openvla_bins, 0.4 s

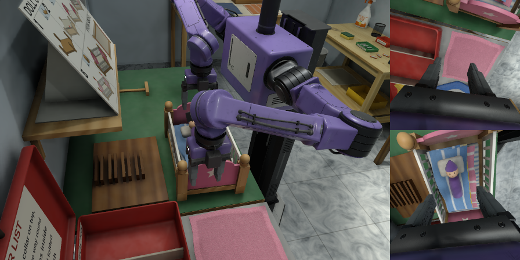R 11 -87 1001, -6 77 63, 98 -9 19, 85. L 25 117 746, -6 77 64, 96 -14 25, 55. Base. Camera 793, 5 -77 -63

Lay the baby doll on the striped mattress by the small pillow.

116 108 150 128 128 128 229 128 128 128 128 128 128 149 128 128 128
